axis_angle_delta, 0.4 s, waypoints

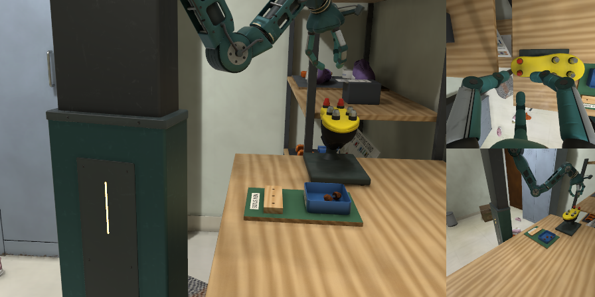R 453 -337 1116, 24 -21 -95, -91 28 -29, 42, tips 0 -31 153, 24 14 152, -25 15 153. Base. Camera -880 -432 1207, 93 28 -25, 29 -96 1

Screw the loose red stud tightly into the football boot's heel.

position: -0.5 0.5 1.2; rotation: -0.66 -0.38 0.65 1.8; gripper: 6.0; thumb: 0.0 -0.7 0.0; index: 0.8 0.4 0.0; middle: -0.7 0.4 0.0
base: 0.0 0.0 0.0
